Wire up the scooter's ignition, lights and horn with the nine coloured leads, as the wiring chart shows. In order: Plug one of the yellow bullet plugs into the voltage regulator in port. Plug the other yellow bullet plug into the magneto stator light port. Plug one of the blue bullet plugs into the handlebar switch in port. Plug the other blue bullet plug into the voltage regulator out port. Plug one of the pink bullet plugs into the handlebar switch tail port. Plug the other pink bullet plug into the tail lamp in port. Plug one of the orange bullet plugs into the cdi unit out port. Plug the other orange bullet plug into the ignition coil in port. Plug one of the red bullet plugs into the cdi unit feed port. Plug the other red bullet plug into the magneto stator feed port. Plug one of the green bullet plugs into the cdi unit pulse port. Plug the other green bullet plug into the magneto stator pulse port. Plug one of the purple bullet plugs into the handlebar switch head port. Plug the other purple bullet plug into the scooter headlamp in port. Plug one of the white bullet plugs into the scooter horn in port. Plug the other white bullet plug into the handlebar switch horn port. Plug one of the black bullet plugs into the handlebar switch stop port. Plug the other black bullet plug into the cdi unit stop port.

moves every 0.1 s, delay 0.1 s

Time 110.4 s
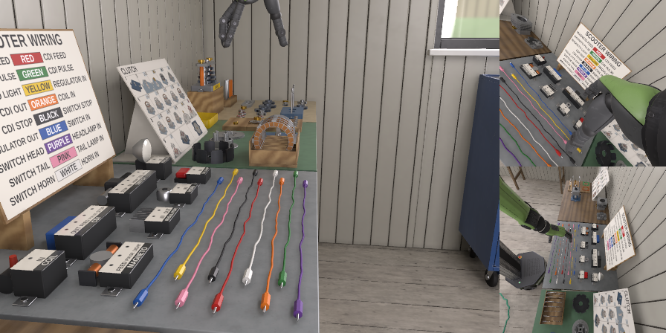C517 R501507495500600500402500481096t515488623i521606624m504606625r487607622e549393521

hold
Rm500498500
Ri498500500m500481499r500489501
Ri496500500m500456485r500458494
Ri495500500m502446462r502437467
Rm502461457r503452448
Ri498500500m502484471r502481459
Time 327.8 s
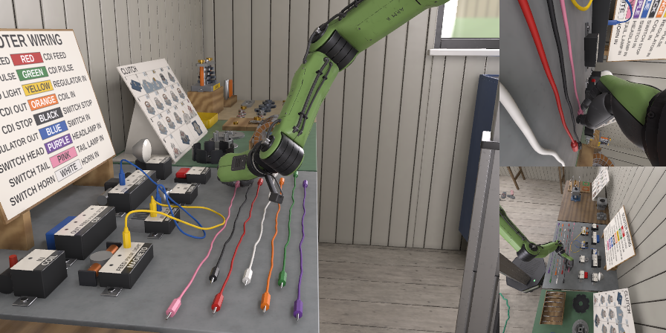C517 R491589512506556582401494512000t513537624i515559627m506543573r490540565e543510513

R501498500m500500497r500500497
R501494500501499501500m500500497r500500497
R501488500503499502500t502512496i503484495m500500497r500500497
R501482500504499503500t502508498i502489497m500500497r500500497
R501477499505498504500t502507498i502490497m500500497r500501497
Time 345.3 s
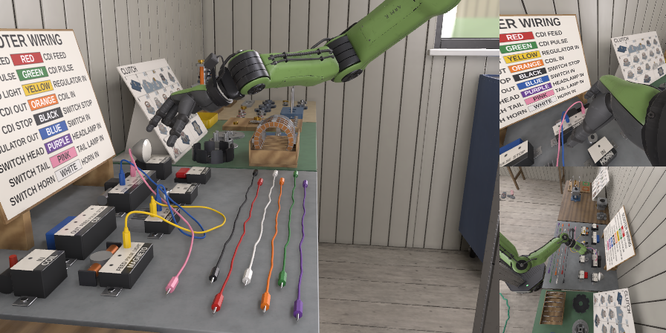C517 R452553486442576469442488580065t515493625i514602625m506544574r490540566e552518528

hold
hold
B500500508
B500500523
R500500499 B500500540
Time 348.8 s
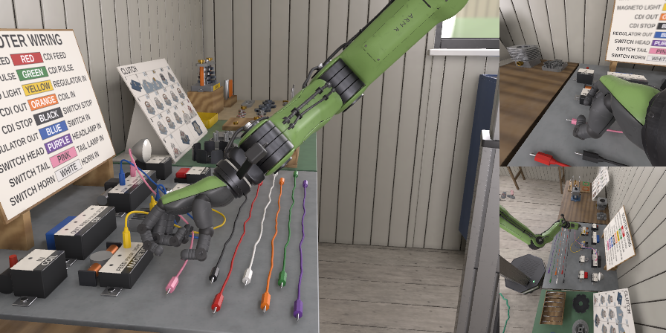C517 R471582401483584448402490517014t517527607i517569608m506543574r490540566e542529484

Rt500501500i500499500m500500501r500500501
Rt501507498i501494498m500500499r500500499
R500501499500500500500t501503500i500499500m500500501r500499500
R499509498500500499500t501504499i501495499m500500499r500500499
R499517496500500498500t500499501i499502502m500500501r500500501
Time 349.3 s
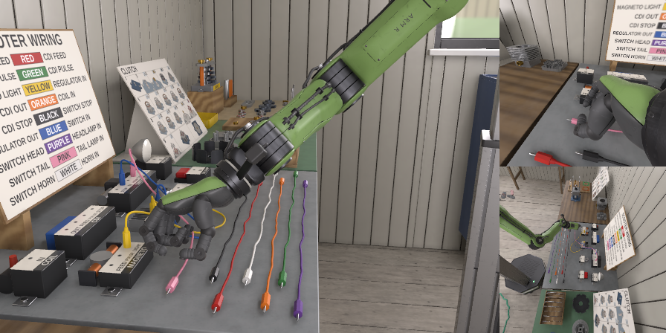C517 R471583401483584448402491517009t518530606i518564607m506543574r490540566e542529484

R499521496501499498500
R499521497501499498500i499503501
R499516498t500499500i500501500
R500510499
R500505500
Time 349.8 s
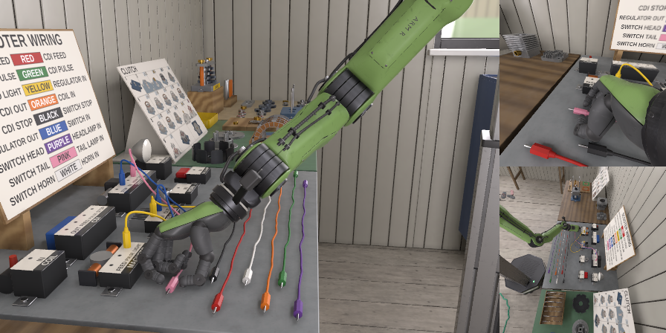C517 R471592399486585448401494516010t518529606i517565608m506543574r490540566e545533478

R500504501500500500500
R500503501t499498502
Rt498497502
hold
Rt498501502i500496500
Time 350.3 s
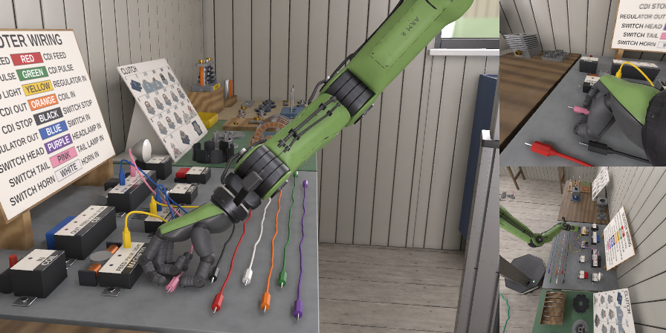C517 R471593399487584448401494515008t519531605i518565608m506543574r490540566e545534477

Rt499502502i501495500
Ri501495500
Rt499502501i501495500
R497503501t499502501i500495500
Ri500495500
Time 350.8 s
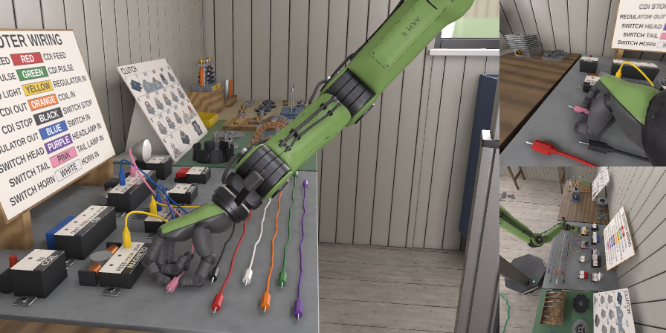C517 R472593399487584448401494515002t519533606i519559608m506543574r490540566e545534477

Rt499500500i500498499
Rt499504498i501494496m500500498r500500498
Rt500508497i502491495m500500497r500500497
Rt500509497i502490495m500500497r500500497
Rm500500497r500500497
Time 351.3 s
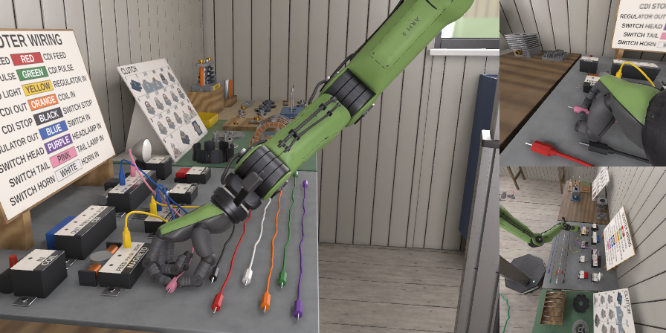C517 R472593399487584448401494515000t519534605i519556608m506543572r490540564e545534477

R498498501m500500497r500500497
R499494501t499509496m500500497r500500497
R499487501500501501500t499508497i501492496m500500497r500500497
R500481501500501502500t500505498i501495497m500500497r500501497
R500475500500501503500t500504499i501496498m500500497
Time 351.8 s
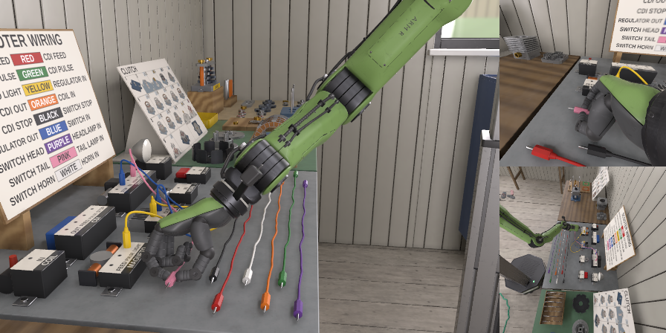C517 R471589400485584448402493516000t518534606i519556608m506543567r490540559e545533479

R501474499m500500497r500501498
R500483500499500502500m500501498r500501499
Rr500501499
R500500500500500500500
hold
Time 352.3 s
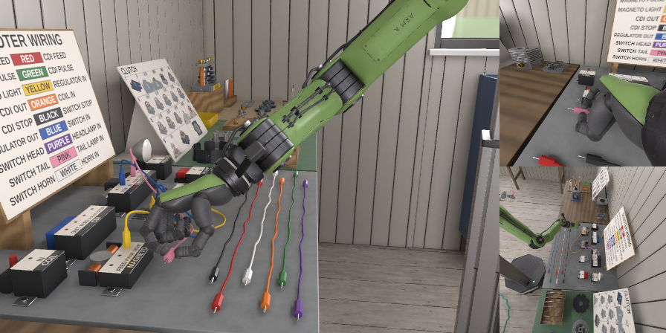C517 R471581400482583448402490517001t517534607i519556608m506544564r490542557e542529483

hold
R500487504504500502500
R499473510508501505500
R499465516511501507500t501505497i501495497r500501500
R499464520514501507500
